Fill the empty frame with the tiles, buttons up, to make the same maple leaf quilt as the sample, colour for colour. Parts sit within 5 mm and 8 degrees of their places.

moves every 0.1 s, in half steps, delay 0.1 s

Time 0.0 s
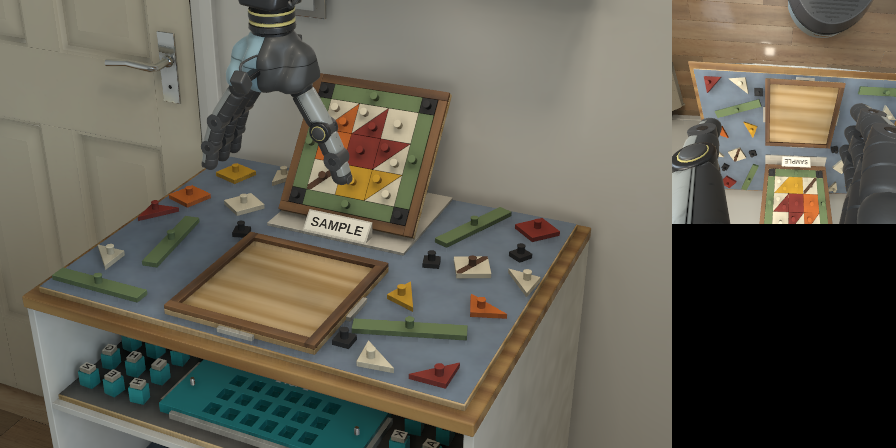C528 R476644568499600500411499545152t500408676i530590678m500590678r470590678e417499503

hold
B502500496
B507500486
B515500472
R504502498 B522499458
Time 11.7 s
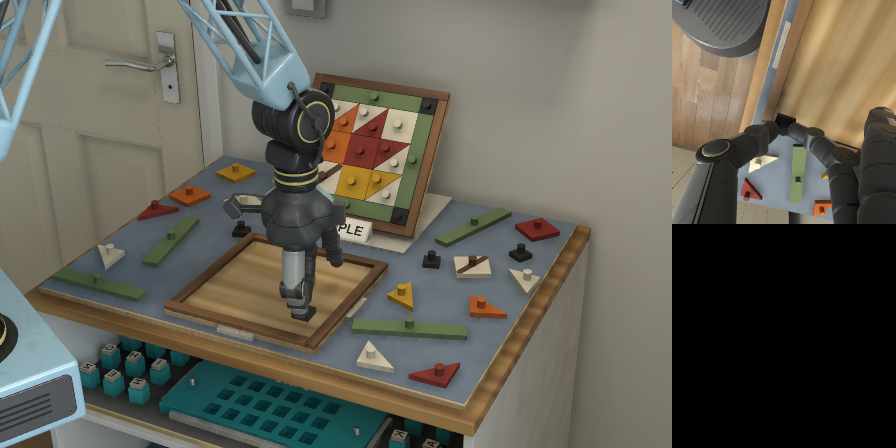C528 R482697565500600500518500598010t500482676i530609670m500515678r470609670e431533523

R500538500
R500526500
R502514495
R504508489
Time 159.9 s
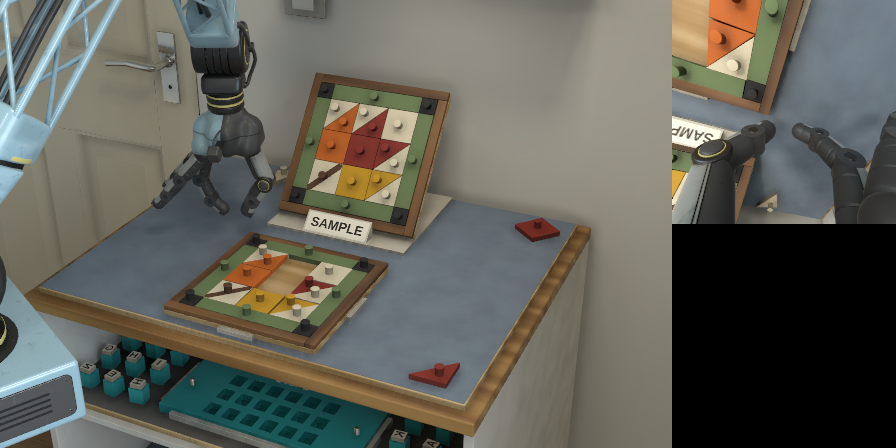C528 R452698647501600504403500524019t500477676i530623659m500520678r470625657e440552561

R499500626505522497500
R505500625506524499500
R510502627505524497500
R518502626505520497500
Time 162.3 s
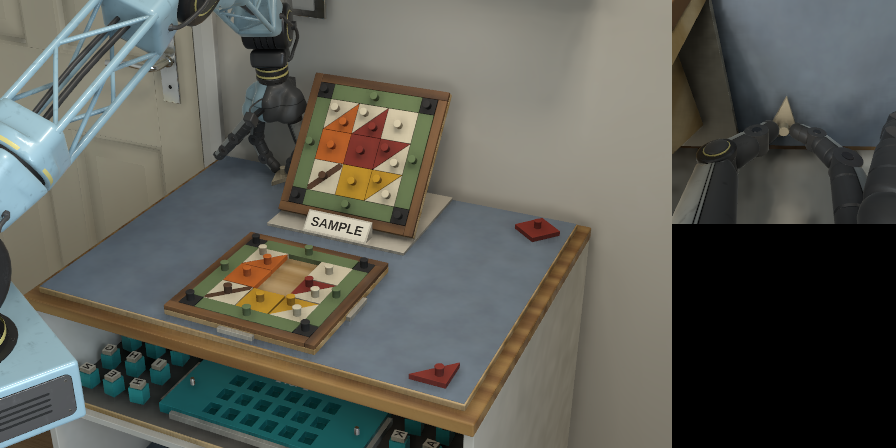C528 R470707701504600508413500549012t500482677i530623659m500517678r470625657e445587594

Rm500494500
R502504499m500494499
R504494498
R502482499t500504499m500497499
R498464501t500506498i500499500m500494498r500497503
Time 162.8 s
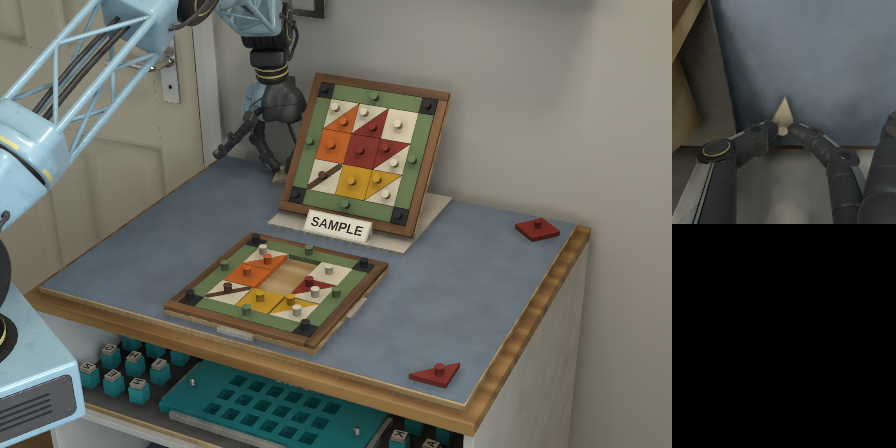C528 R470706701504600508413500549010t500481677i530623659m500514679r470625657e444586593

R490456502500502500500i500497502m500495498r500494505
R475464503500504500500t500505498i500496503r500494505
R454478501500506500500i500499501r500495504
R428490487500510500500i500501499r500494504
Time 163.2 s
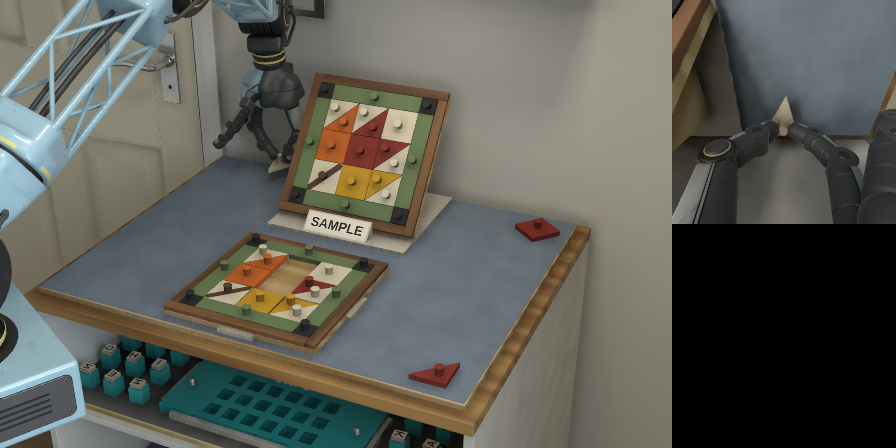C528 R468699701504600508413500550009t500482676i530616665m500514679r470620661e443583593

R414496467500516500500
R419498434500518500500r500494504
R435496407500518500500i500498501r500496503
R456488390499518503500i500496503
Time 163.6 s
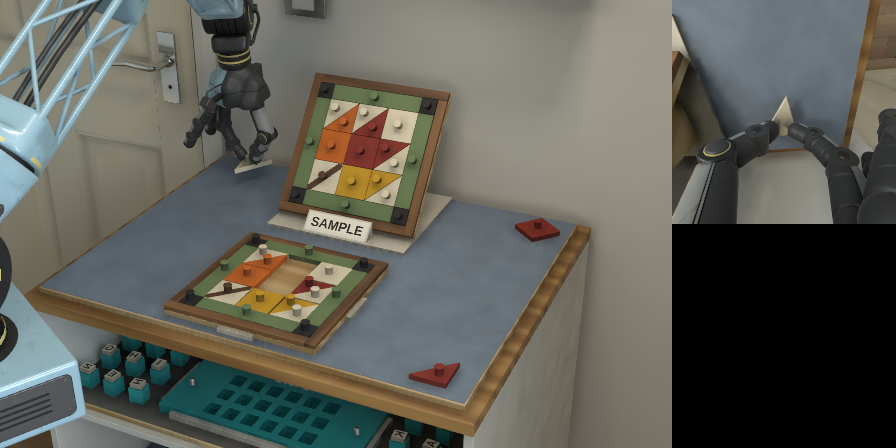C528 R450698692506600507420500560009t500482676i530616664m500515679r470613666e433568587

R473480383499518503500
R491484379498518501500i500496503m500494497
R501492378498516501500m500493497r500498501
R511498380498512501500
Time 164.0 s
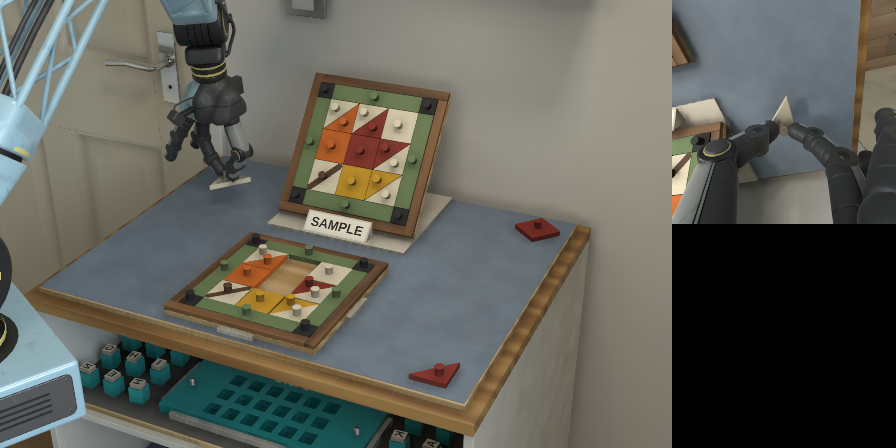C528 R446696671507600507427500568009t500482676i530613667m500515679r470611667e429555575

R522500380498508501500r500498501
R529500381i500499501
R537500384496502502500
R548502390i500500499m500494498
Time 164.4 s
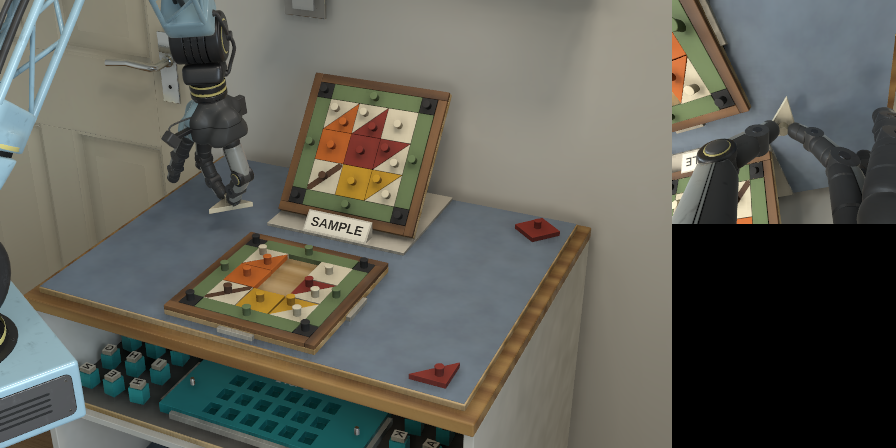C528 R449695647507599507431500573009t500482676i530611668m500514678r470609669e427545561

R557504394i500502498r500501500
R569506400
R575506410t500503499i500499500
R577506429
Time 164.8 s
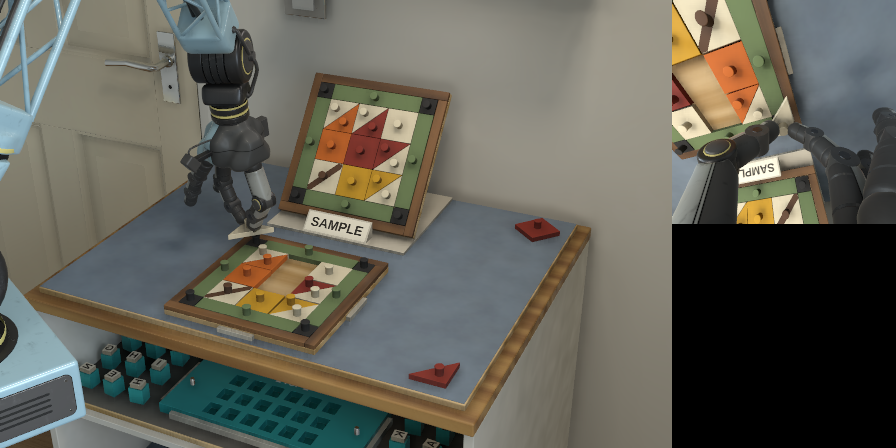C528 R462696622506600506432500573009t500482676i530612667m500515678r470610668e431540546

R571504450
R556502470
R538502482
R519502493
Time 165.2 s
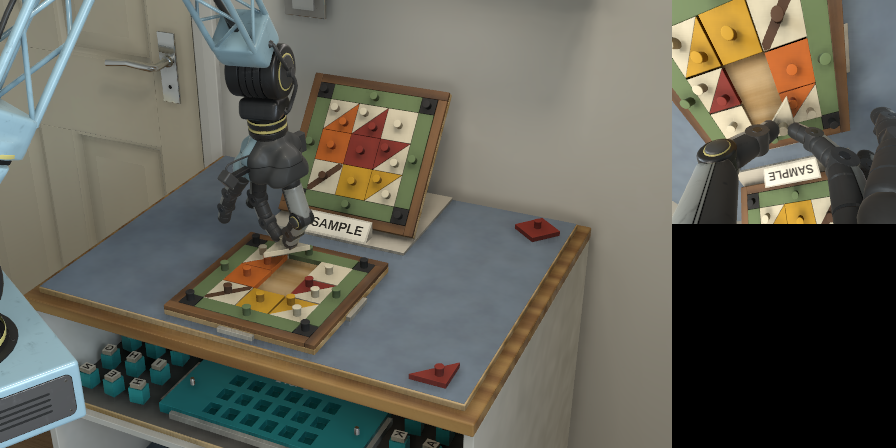C528 R474697613506600506432500573009t500482676i530609668m500515678r470610669e436540541

hold
R500500500
hold
R499502498
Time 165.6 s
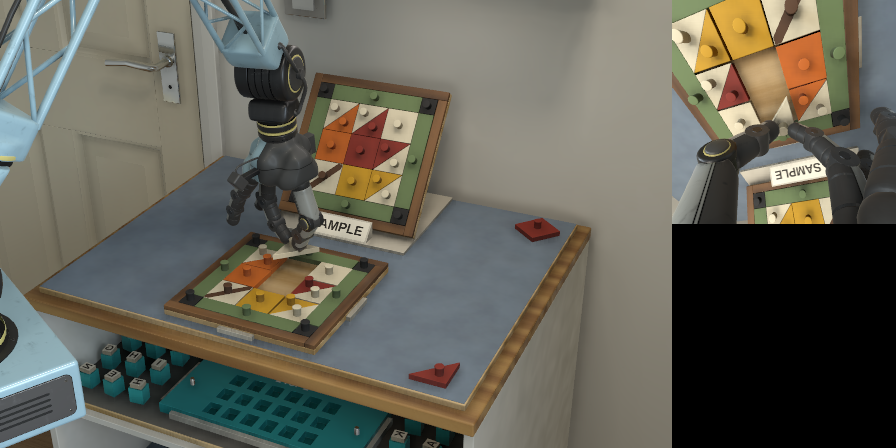C528 R477697612506600506432500573009t500482676i530609668m500515678r470610669e437541541

R497512499
R497524499500498500500
R497528499
R500526500500498500500
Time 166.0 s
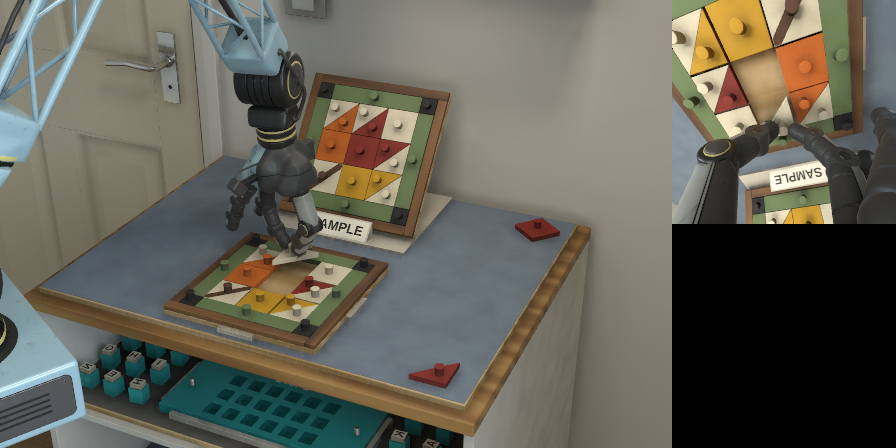C528 R476701612506600506431500572009t500482676i530609668m500515678r470610669e439542543

R502516504
R504508505
R503504503
R501504502
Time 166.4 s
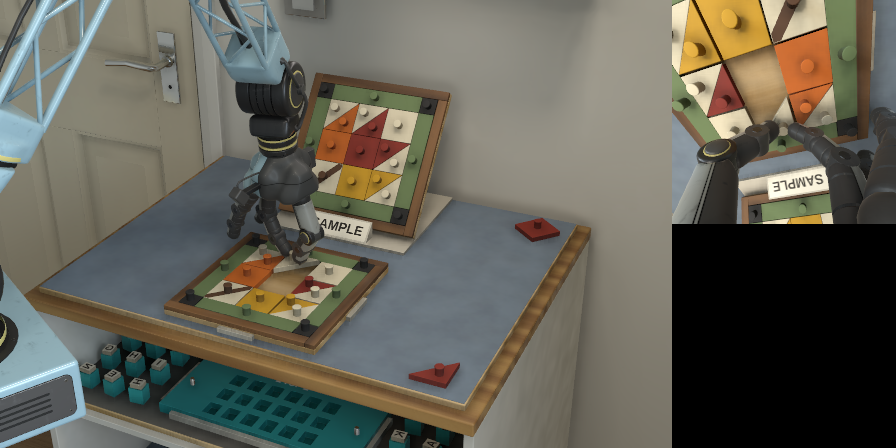C528 R477704613506600506431500572009t500482676i530609668m500515678r470610669e440544545

R500504500
hold
hold
hold
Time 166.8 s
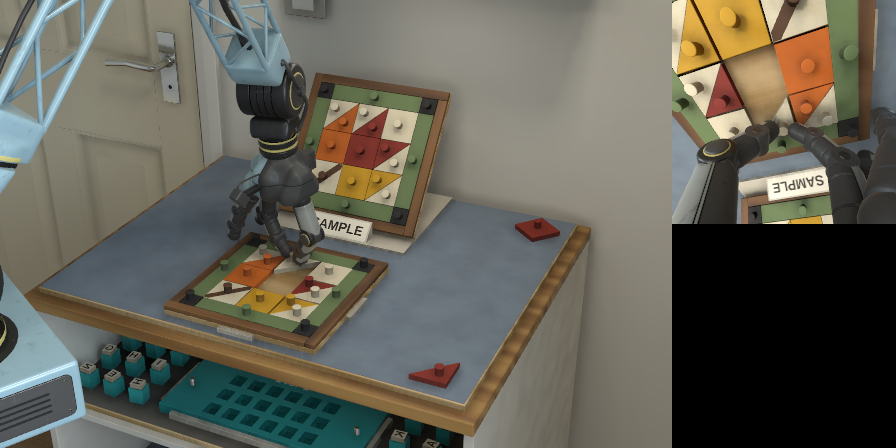C528 R477704613506600506431500572009t500482676i530609668m500515678r470610669e440544545

Rt500503499i500501500m500495498r500501499
R499502498t500501500m500498500r500500499
Rt500499500i500499500m500501500r500500501
Ri500499500
R500502500t500499500m500501500
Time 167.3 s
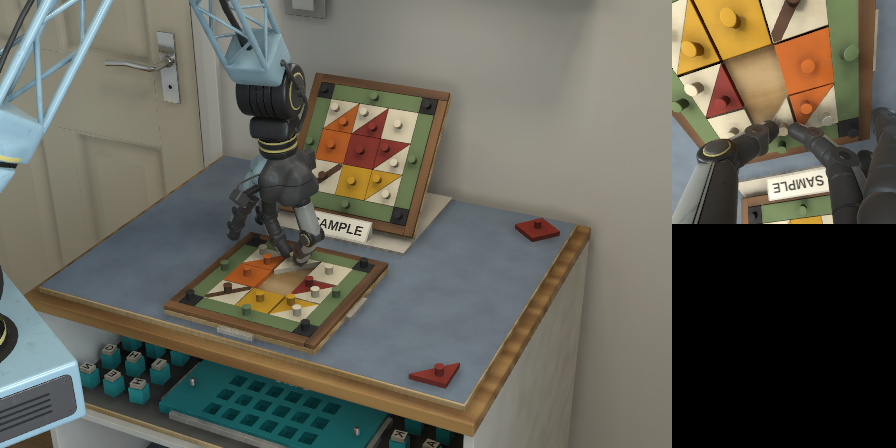C528 R477704613506600506431500572011t500481677i530609668m500515678r470611668e440544545

R500498500t500499500m500502500
R500486500t500496500m500504500
R500474500t500495500i500505497m500506500r500505496
R501466497500502500500t500497500i500509494m500504500r500509493
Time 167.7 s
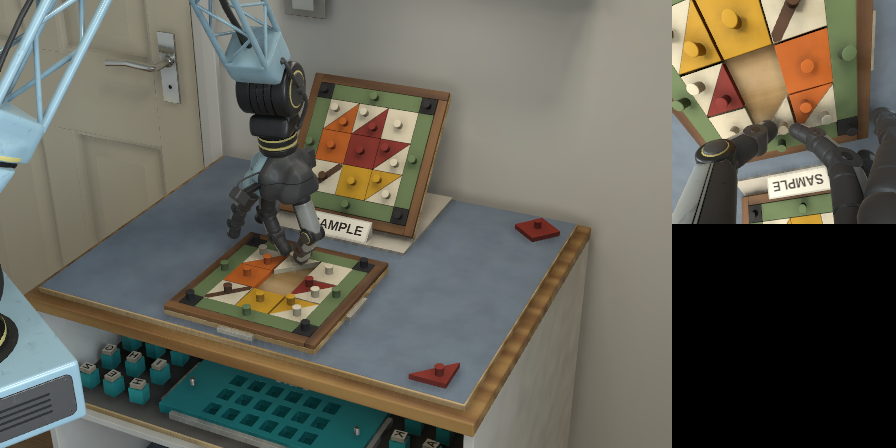C528 R477702613506600506431500572017t500478677i530610668m500519678r470610669e439543543

R505470491500506500500t500499499i500512492r500510492
R514480478500518500500i500510492r500510492
R526492461500532500500i500507494r500507494
R543500441499550503500r500505496
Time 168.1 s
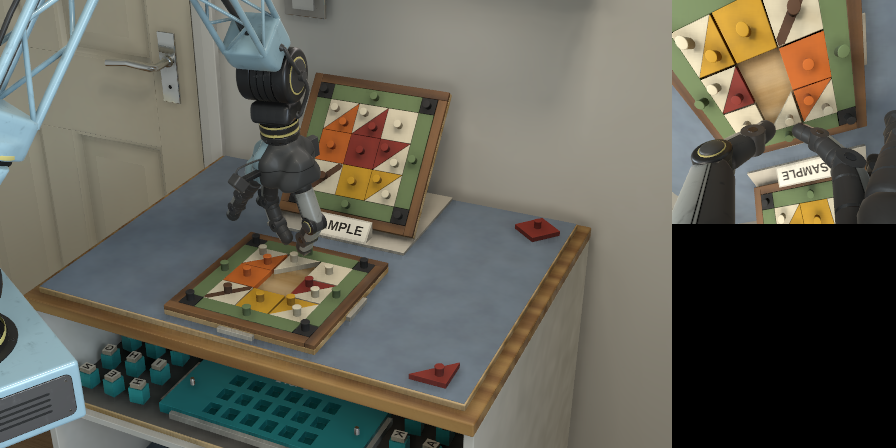C528 R479697609507600505440500580020t500477676i530622659m500521678r470622659e437540540

R556502421499566503500i500503498
R565500406499576503500
R568498403499582503500
R569500400500584504500
